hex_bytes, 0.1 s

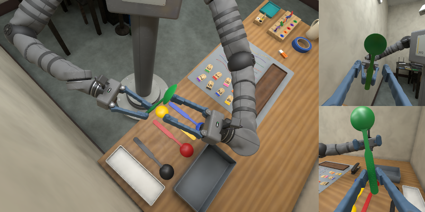R 7 554 210, 92 12 -37, -36 -14 -92, 20. L 85 478 192, -92 -13 36, 34 14 93, 60. Camera 787, 9 92 38, 100 -9 0

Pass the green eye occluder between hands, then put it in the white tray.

7DB83D7E67D7731848FF97FF8086F680080080084F
